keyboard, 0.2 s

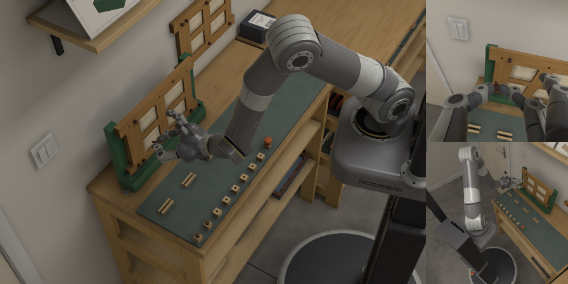R -217 1245 1112, -80 40 44, 44 -10 89, 7, tips 0 -17 175, 30 94 176, 0 13 177, -30 94 177. Base. Camera 1505, -4 75 66, 100 5 0

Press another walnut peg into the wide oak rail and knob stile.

> a23 r3 w15 i6 e3 j5 x7
